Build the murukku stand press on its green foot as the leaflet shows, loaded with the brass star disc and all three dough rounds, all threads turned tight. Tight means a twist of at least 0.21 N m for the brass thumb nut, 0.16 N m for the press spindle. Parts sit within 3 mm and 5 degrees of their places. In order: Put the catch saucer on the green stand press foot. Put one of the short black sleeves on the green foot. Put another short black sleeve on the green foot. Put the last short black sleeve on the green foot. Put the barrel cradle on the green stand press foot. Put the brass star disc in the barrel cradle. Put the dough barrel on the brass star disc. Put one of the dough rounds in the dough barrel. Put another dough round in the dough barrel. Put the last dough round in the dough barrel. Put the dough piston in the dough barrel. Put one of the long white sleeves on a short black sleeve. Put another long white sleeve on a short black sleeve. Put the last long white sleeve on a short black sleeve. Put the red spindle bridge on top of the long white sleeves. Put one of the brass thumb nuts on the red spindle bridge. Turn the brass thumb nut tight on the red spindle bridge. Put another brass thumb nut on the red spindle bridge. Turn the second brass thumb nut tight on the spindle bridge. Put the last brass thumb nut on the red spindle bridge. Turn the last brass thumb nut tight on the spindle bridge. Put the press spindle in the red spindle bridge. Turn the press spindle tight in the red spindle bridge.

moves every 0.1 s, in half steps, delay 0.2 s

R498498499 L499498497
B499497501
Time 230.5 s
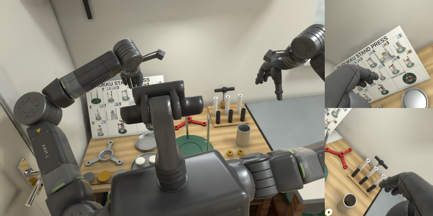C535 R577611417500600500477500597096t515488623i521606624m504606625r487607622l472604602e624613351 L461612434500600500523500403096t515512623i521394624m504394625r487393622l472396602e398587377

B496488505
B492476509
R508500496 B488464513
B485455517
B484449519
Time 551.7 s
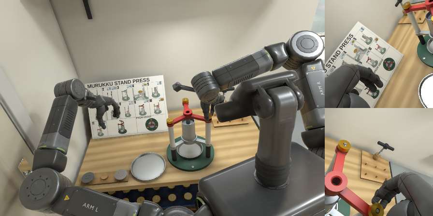C535 R526640424500600501558500581021t515529624i524565625m506564625r490542556l478542551e588573408 L429634422500600500453500412059t515490624i524416625m507416625r490459566l479461560e414615331

R504498499498434499500t501499500i500503500m500502500e548500507
R505498497497392501500t501499500i500503500m500502500
R506498495498382499500t500499500m500503500
R503500497500382500500t499499499
R501500498499382502500
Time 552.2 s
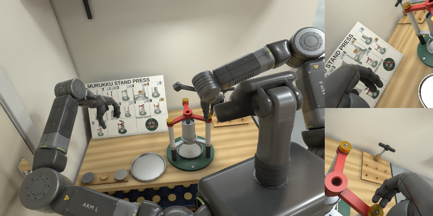C535 R527639424501600500507500600028t516525624i524568625m506568625r490542556l478542551e599575410 L430634422500600500453500412059t515490624i524416625m507416625r490459566l479461560e414615331

R503500499497384501500t499499500m500501500r500499502l500499501
R503498499500386500500i500501500m500501500r500499504l501498503e597574518
R503498499499390502500t500499501i500502500l501498506
R503498497499398502500m500501500r500499506l500500504
R503498499499402502500l500500502
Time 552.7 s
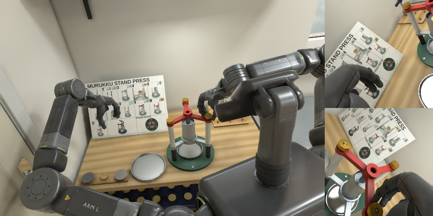C535 R527639424501600500420500560031t515524624i524570625m506570625r490541560l479540556e624592415 L430634422500600500453500412059t515490624i524416625m507416625r490459566l479461560e414615331

R500498500499404502500r500499505l500500502e509586530
R499498502497400501500t500505500i500497500m501496500r500500503l501499503e480610544
R502500501497394501500
R502500501498386499500t500505500i500496500m500496500
R501498498500384500500t500502500i500501500
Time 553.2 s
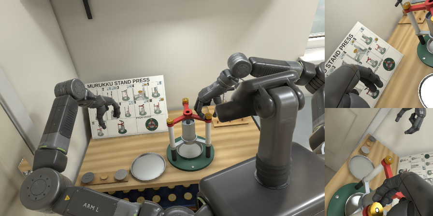C535 R527639425500600500403500474025t515527624i524568625m507567625r490540566l479539559e624614423 L430634422500600500453500412059t515490624i524416625m507416625r490459566l479461560e414615331

R501498496499418502500t500504499i500498500m500498499r500500499
R503498497499502502500t501512497i499495499m500495498r500500497l500500498
R504498499500578500500t502520493i499491497m500491496
R505498497500608500500i499492498r500500497l501500497
R503498497500610500500t502515495m500491497r500500497e556462474
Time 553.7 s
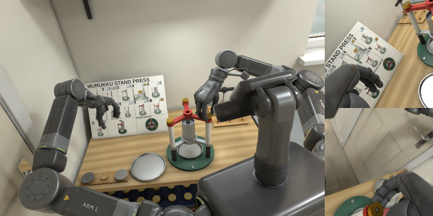C535 R527640425500600500410500456021t515531624i524567625m506566625r490540564l479539558e619618426 L429634422500600500453500412059t515490624i524416625m507416625r490459566l479461560e414615331

R501496496500608500500t502516495i499490498m499490497r500500497l501501498
R501496496502606501500t502519494i498489497m499489496r500500497l500500498
R501498498502604501500r500500497l500500498
R501498498502606501500l500500498e468440494
R501498498502610501500r500501498l500501498
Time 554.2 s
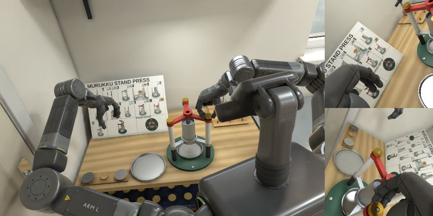C535 R527640424501600500412501547020t515531624i524566625m506565625r490540560l479540554e626607421 L430634422500600500453500412059t515490624i524416625m507416625r490459566l479461560e414615331

R500498500502612501500e421432498
R500498500500614500500e405422489
R500496500500618500500t503521493m500491497r499501498l500501499
R500498500500618500500e391418466
R500498500501616498500t502519494i499492498m500492498e393400439
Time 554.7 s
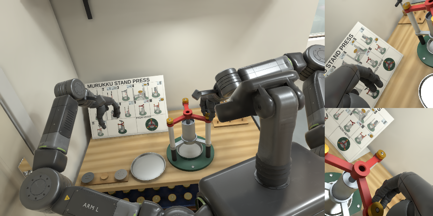C535 R527640424500600500492500600020t515530624i523566625m506564624r490541557l479541552e606589419 L429634422500600500453500412059t515490624i524416625m507416625r490459566l479461560e414615331

R502498501501618498500t501509498i500496499m500496499r500500501e395400421
R502498501502616501500t501500500i500501500m500500499l500499501e403442440
R502498501502586501500t500499500i500501500m500501499
R504498501500540500500t500499500i500502500m500502500
R504498501497510501500t501499500i500503500m500502500
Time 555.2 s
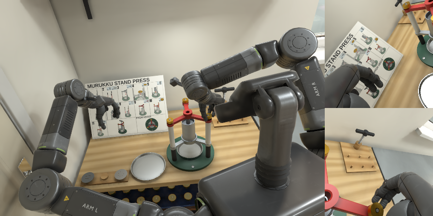C535 R526640424500600501577499564023t514528624i524567625m506566625r490541557l478541552e583572406 L429634422500600500453500412059t515490624i524416625m507416625r490459566l479461560e414615331

Rt501499499i500503500m500503500
Rt502499499i500501500m500502500
Ri500499500
R501498498500498500500t501500500
R503498499500466500500t500499500r500500502l501500501
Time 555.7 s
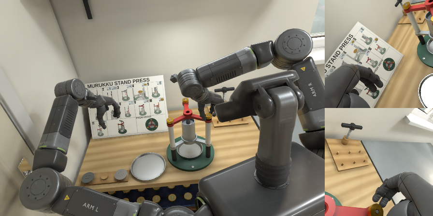C535 R527640424500600500580500560029t515525624i524569625m506569625r490541557l478541552e582572406 L430634422500600500453500412059t515490624i524416625m507416625r490459566l479461560e414615331

R503498497500422500500i500501500m500501500r500499504l501499504
R505498497500394500500e582504513
R505498497499386502500m500502501l500500503
R504498499499384502500t500499501i500501501r500500502l500500503e607530521
R503498499500384500500r500500502l500500502
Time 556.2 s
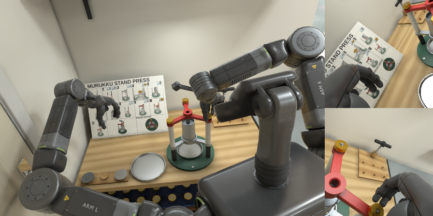C535 R527640424500600500515500599031t515524624i524570625m506570625r490540562l478540557e597573409 L430634422500600500453500412059t515490624i524416625m507416625r490459566l479461560e414615331

R503498499500386500500r500500502l500500502
R503500499499384502500r500500502e605572520
R504500501499390502500r500500502
R504498499499398502500r500500502l501499501
R503498499499402502500
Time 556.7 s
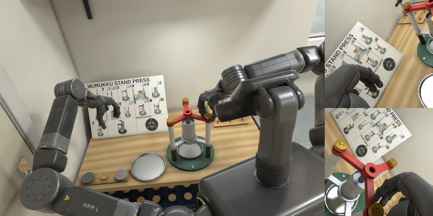C535 R527640424501600500430500572033t515523625i524570626m506571626r490540565l478540559e623588414 L430634422500600500453500412059t515490624i524416625m507416625r490459566l479461560e414615331

R502498501499402502500e515594534
R501498503497400501500t500504500i500495500m501497500e488616546 Le500500500
R503500503498392499500t500507500i500493500m501494500e462614549
R502500501498386499500
R501498498500384500500t500502499i500497499m500499499
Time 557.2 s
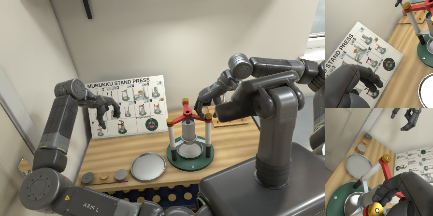C535 R527640424500600500400500490026t515526625i524567626m507568626r490540566l479539560e625612423 L430634422500600500453500412059t515490624i524416625m507416625r490459566l479461560e414614331

R501500496500398500500t500506498i499493498m499498498r500500499l500500499
R503500497500474500500t501514495i498491497m499494497r500500497l500500497
R503498499500560500500t502522493i498488497m499490497l501500497e547484485
R505498497500604500500r500500497
R505498497499612502500t502521493i498488496m500492497r500500497l501501497
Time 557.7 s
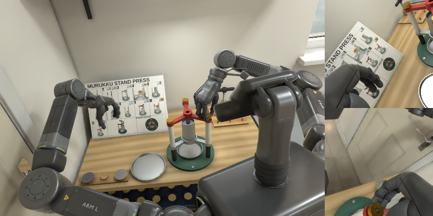C535 R527640424501600500413501450020t515530624i524565626m506564624r490540563l479539557e617618426 L429634422500600500453500412059t515490624i524416625m507416625r490459566l479461560e414614331

R503498499499608502500i498487496m500491496
R501498498502604501500t504519493r500500497l500500498e521452481
R501498498502604501500i498488496r500501497l500500498
R501498498502606501500e473438492
R501498498500608500500
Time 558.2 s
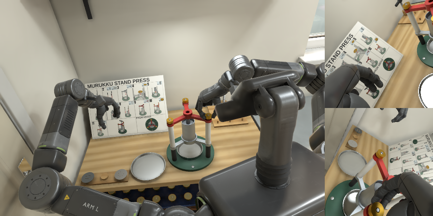C535 R527640424500600500414500550019t515530624i524565626m505564624r490541559l479540553e626607421 L430634422500600500453500412059t515490624i524416625m507416625r490459566l479461560e414614331

R501498498500610500500t503520493m500492497r500501498l500501498
R500498500500616500500e409420490
R500498500500618500500
R500498500500618500500t503521493r499501499l500501499e391422472
R500498500501616498500e394410450
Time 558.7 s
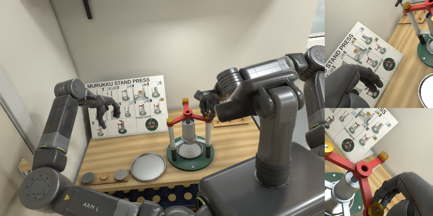C535 R527640424500600500486500599019t515530624i524564625m505564624r490542557l479541551e607589419 L429634422500600500453500412059t515490624i524416625m507416625r490459566l479461560e414614331

R503498499501616498500t502512497i499494499m500496499r500501500e394406431
R502498501500618500500t501501500i500499500m500499500r501499500l500499500e401438442
R504498501500576500500t501499500i500501500m500501500
R504498501500488500500t501499500i500502500m500501500
R504498499499416502500t501499500i500503500m500502500
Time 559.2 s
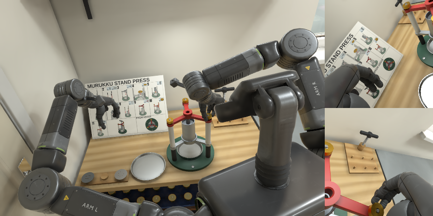C535 R526640424500600501572499570022t514528624i524565626m505565625r491541556l478541551e584573407 L429634422500600500453500412059t515490624i524416625m507416625r490459566l479461560e414614331

R505498497499388502500t501498500i500503500m500503500e593514517
R506498495500382500500t499498500i500503500m500503500e603534526
R501498496500382500500t499498499m500501500
R501498498500384500500i500502500m500501500r499500503l500500502
R503500499500384500500t500499500r499499503l501499503
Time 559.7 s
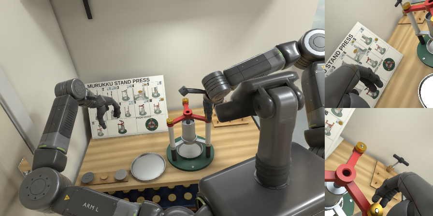C535 R527640424500600500491500600029t514524624i524569626m505568625r491541556l478540551e607579412 L430633422500600500453500412059t515490624i524416625m507416625r490459566l479461560e414614331

R503498499499386502500m501502501r500499507l501499506e594572513
R504498499499394502500
R503496499499400502500
R500496500499402502500r500500502l500500502e524578524
R500498500499402502500i500499500m500499500r499500503l500500502e501598538
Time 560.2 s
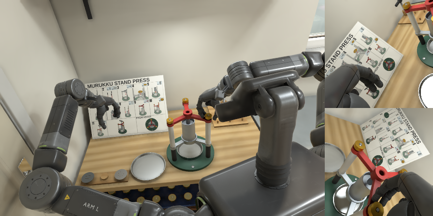C535 R527640424501600500413501549032t514523624i524570626m506570626r491540564l479539557e627596416 L430634422500600500453500412059t515490624i524416625m507416625r490459566l479461560e414614331

R502500501497398501500t501504501i500494500m500494500l500500502e472608544
R502500501497390501500r500500501
R500498500497386501500t500505500i500494500m500494500
R501498498500384500500t500502499i499497499m500498499
R503498497500410500500t501507498i499495498m500496498r500500499l500500499
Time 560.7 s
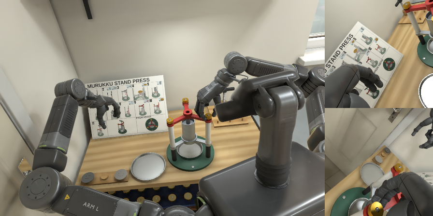C535 R527640425500600499414500450023t515528625i524566626m506565626r490540566l479539560e619617425 L429634422500600500453500412059t515490624i524416625m507416625r490459566l479461560e414614331

R503498497499454502500t501514496i498492498m500493497r500500497l501500497
Rt502522493i498489497m499490496
Rt502518495i499491498m500492497r500500497l501501497
Rt502515495i499492497m500493497r500500497
R503498499501512498500t502518494i499490497m500491496r500500497l500500498
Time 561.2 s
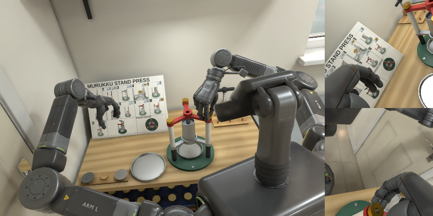C535 R527640424499600499433499426020t515529624i524565626m506564625r490540562l479540556e610620428 L430634422500600500453500412059t515490624i524416625m507416625r490459566l479461560e414614330

R504498499501552498500t502520493i498489496r500500497l500500498
R505498497503592499500i498490497r500500497l500500498e574478479
R505496497502610501500t503518494i498491497m500492497l500501498
R503496499501612503500t504520494i498489497m500490496r500501498l500501498
R503498499501608503500
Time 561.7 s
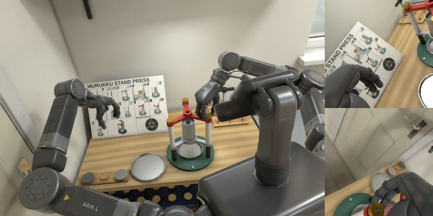C535 R527640424501600500402501479019t513530623i524565625m506565625r490540558l479541553e621616425 L430634422500600500453500412059t515490624i524416625m507416625r490459566l479461560e414614330

R503498499501606503500l500501499e521452481
R503498499499604502500t504519494r499501499l500501499
R501498498500604500500
R501498498500608500500e446436498
R501498498502614501500t503518494i499490496m499491496r500502499
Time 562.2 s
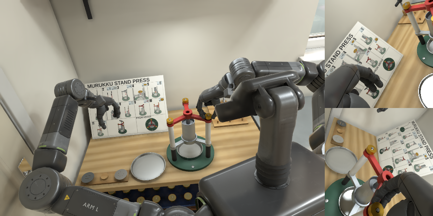C535 R527640424500600499420501559019t514530624i524565625m506564625r490541557l478542551e624605421 L430634422500600500453500412059t515490624i524416625m507416625r490459566l479461560e414614331

R501498498502616501500
R501498498501616498500e394432490
R501498498501616498500e391412468
R501498498501616498500t504520493e393394439
R503498499501616498500t502511497i499495499m500496499e395396421
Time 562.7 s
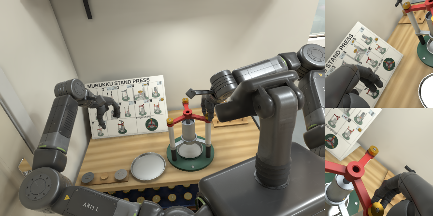C535 R527640424500600500509500600019t514529624i525564624m505563624r490543556l478542551e602586418 L429634422500600500453500412059t515490624i524416625m507416625r490459566l479461560e414614331

R502496501500618500500t501500500i500500501m500499500e401434435
R502496501500570500500t500499500i500501500m500501500
R502498501500478500500t500499500i500501500m500501500
R504498499500410500500t500498500i500502499m500501499e568502511
R505496497499386502500t500498500i500503500m500502500
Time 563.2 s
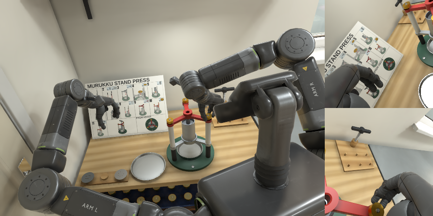C535 R526640424500600500565500576023t514527624i525565625m505566625r490543556l478542551e586572407 L429634422500600500453500412059t515490624i524416625m507416625r490459566l479461560e414614331

R505496497500384500500t500497500m500503500
R503500499500384500500
R501500498499384502500i500501500m500502500r500499502l500500503
R503498499499382502500t501499500i499502500m501502500r500498506l501498505
R504498499501388503500r500499504l501497505e591576516
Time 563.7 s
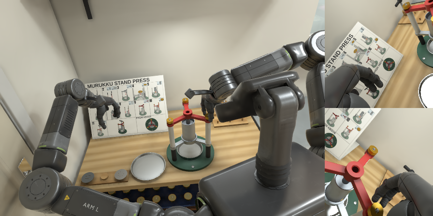C535 R527640424501600499459501591030t514524624i525569625m505569625r490542557l478542553e613582413 L429634422500600500453500412059t515490624i524416625m507416625r490459566l479461560e414614331

R504498499501394503500r500497504l500498504
R502498501499400502500r500498504l500499504
R500498500499402502500l500500502e521580526
R500498500499402502500t500501500r500501503l501500502e498598539
R502498501497398501500t500504500i500496500m500496500e472606544
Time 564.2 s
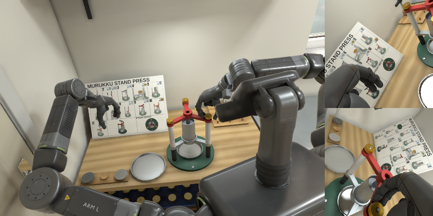C535 R527640424501600500405500531032t515523624i524570625m506570625r490539564l478539559e628600418 L430634422500600500453500412059t515490624i524416625m507416625r490459566l479461560e414614331

R502500501498390499500
R502500501500384500500t500504500i500496500m500496500
R501498498500386500500t500503500i500501500m500496500
R501498496499448502500t500503500m500501500
R503498497500538500500i500498500m500499500
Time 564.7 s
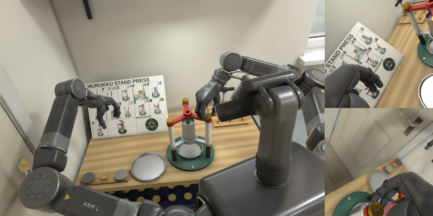C535 R527640425500600500421500439024t515528624i524568625m506566625r490540566l479539560e614618427 L429634422500600500453500412059t515490624i524416625m507416625r490459566l479461560e414614331

R507498498500596500500t501511497i499493499m500496498r500500498l500500498e568476477
R505498497500612500500t502519494i499490498m500491497r500500497l500500497
R503498499502610501500t503520493i498490497m499489496r500500497
R501498498501606503500t503519494i498489497m499487496r500500497l501501497
R501498498501604503500i498489497r500500497e507448483
